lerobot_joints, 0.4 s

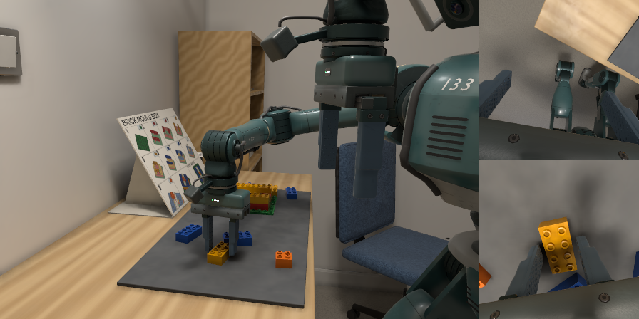R joints 76 30 -85 93 -102 89 -3, 475 -108 33, -1 0 -100, 91 -42 0, 42. L joints 128 57 -101 120 118 -98 62, 350 226 272, 0 0 -100, 0 -100 0, 110. Torso joints 324. Base. Camera 499 632 368, -8 -98 -20, -100 8 2
{"right_j1.pos": 75.6, "right_j2.pos": 29.6, "right_j3.pos": -84.5, "right_j4.pos": 92.8, "right_j5.pos": -102.3, "right_j6.pos": 89.2, "right_j7.pos": -2.5, "right_grip.pos": 38, "left_j1.pos": 127.7, "left_j2.pos": 57.4, "left_j3.pos": -101.2, "left_j4.pos": 119.8, "left_j5.pos": 117.8, "left_j6.pos": -98.2, "left_j7.pos": 62.5, "left_grip.pos": 100, "t1.pos": 323.7, "forward.pos": 0.0, "left.pos": 0.0, "turn_left.pos": 0.0}

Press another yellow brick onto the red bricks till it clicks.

{"right_j1.pos": 75.3, "right_j2.pos": 29.6, "right_j3.pos": -84.7, "right_j4.pos": 92.6, "right_j5.pos": -102.6, "right_j6.pos": 88.8, "right_j7.pos": -2.6, "right_grip.pos": 38, "left_j1.pos": 127.7, "left_j2.pos": 57.4, "left_j3.pos": -101.2, "left_j4.pos": 119.8, "left_j5.pos": 117.8, "left_j6.pos": -98.1, "left_j7.pos": 62.5, "left_grip.pos": 100, "t1.pos": 323.7, "forward.pos": -0.1, "left.pos": -0.1, "turn_left.pos": 0.0}
